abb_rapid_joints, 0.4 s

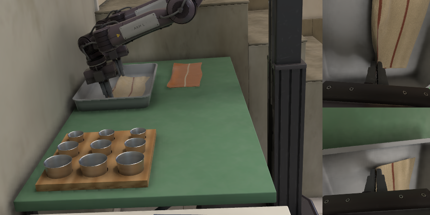R joints 32 -6 -5 44 30 -87 68, 540 -178 31, -21 0 -98, -98 0 21, 2. L joints 33 -5 -7 42 -20 -87 -62, 542 120 31, -21 0 -98, -98 0 21, 2. Torso joints 906. Base. Camera 226 1612 556, 8 -93 -36, -100 -6 -8
T_ROB_R: MoveAbsJ [31.5,-6.4,-4.9,44.1,29.9,-87.5,68.0], vmax, fine, tool0;
T_ROB_R: g_MoveTo 2.4;
T_ROB_L: MoveAbsJ [33.1,-5.1,-6.7,41.8,-19.9,-86.9,-61.9], vmax, fine, tool0;
T_ROB_L: g_MoveTo 2.3;
Set_torso [906.4];
Set_base [0.0,0.0,0.0];

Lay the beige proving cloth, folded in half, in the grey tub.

T_ROB_R: MoveAbsJ [31.6,-6.2,-4.7,44.1,29.8,-87.5,67.9], vmax, fine, tool0;
T_ROB_R: g_MoveTo 5.5;
T_ROB_L: MoveAbsJ [33.1,-5.2,-6.8,41.8,-19.9,-87.0,-61.8], vmax, fine, tool0;
T_ROB_L: g_MoveTo 4.1;
Set_base [0.2,0.0,0.0];
